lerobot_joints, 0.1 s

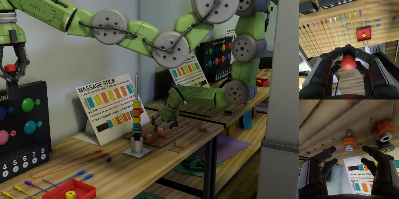R joints 14 -5 -1 89 146 58 106, 503 -366 793, 49 -38 -78, 60 80 0, 65, tips 18 -40 147, 18 41 147, -18 40 146, -18 -40 147. L joints 27 43 56 19 109 161 153, 586 451 1189, 0 -1 -100, -33 -94 0, 0, tips 18 7 146, 18 -7 146, -18 -10 146, -18 5 145. Torso joints 812. Base. Camera -235 1155 1414, 45 -85 -28, -88 -47 0
{"right_j1.pos": 14.2, "right_j2.pos": -4.5, "right_j3.pos": -1.1, "right_j4.pos": 89.5, "right_j5.pos": 146.0, "right_j6.pos": 57.6, "right_j7.pos": 105.5, "right_grip.pos": 52, "right_thumb_x.pos": 18.4, "right_thumb_y.pos": -40.4, "right_thumb_z.pos": 146.7, "right_index_x.pos": 18.4, "right_index_y.pos": 40.8, "right_index_z.pos": 146.9, "right_middle_x.pos": -18.4, "right_middle_y.pos": 40.2, "right_middle_z.pos": 146.4, "right_ring_x.pos": -18.4, "right_ring_y.pos": -40.2, "right_ring_z.pos": 146.6, "left_j1.pos": 26.8, "left_j2.pos": 42.5, "left_j3.pos": 55.9, "left_j4.pos": 18.8, "left_j5.pos": 109.3, "left_j6.pos": 160.6, "left_j7.pos": 152.8, "left_grip.pos": 0, "left_thumb_x.pos": 18.2, "left_thumb_y.pos": 6.6, "left_thumb_z.pos": 146.0, "left_index_x.pos": 18.4, "left_index_y.pos": -6.7, "left_index_z.pos": 145.8, "left_middle_x.pos": -18.4, "left_middle_y.pos": -9.6, "left_middle_z.pos": 145.5, "left_ring_x.pos": -18.4, "left_ring_y.pos": 5.3, "left_ring_z.pos": 145.3, "t1.pos": 811.6, "forward.pos": 0.0, "left.pos": 0.0, "turn_left.pos": 0.0}

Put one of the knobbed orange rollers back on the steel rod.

{"right_j1.pos": 14.1, "right_j2.pos": -4.5, "right_j3.pos": -1.1, "right_j4.pos": 89.5, "right_j5.pos": 145.9, "right_j6.pos": 57.7, "right_j7.pos": 105.5, "right_grip.pos": 51, "right_thumb_x.pos": 18.4, "right_thumb_y.pos": -41.0, "right_thumb_z.pos": 146.7, "right_index_x.pos": 18.4, "right_index_y.pos": 41.1, "right_index_z.pos": 146.9, "right_middle_x.pos": -18.4, "right_middle_y.pos": 40.1, "right_middle_z.pos": 146.2, "right_ring_x.pos": -18.4, "right_ring_y.pos": -40.1, "right_ring_z.pos": 146.4, "left_j1.pos": 26.8, "left_j2.pos": 42.5, "left_j3.pos": 56.0, "left_j4.pos": 18.7, "left_j5.pos": 109.3, "left_j6.pos": 160.6, "left_j7.pos": 152.8, "left_grip.pos": 0, "left_thumb_x.pos": 17.3, "left_thumb_y.pos": -3.3, "left_thumb_z.pos": 141.1, "left_index_x.pos": 24.4, "left_index_y.pos": 8.3, "left_index_z.pos": 138.8, "left_middle_x.pos": -12.4, "left_middle_y.pos": 4.4, "left_middle_z.pos": 139.5, "left_ring_x.pos": -14.4, "left_ring_y.pos": -9.7, "left_ring_z.pos": 137.3, "t1.pos": 811.6, "forward.pos": 0.0, "left.pos": 0.0, "turn_left.pos": 0.0}
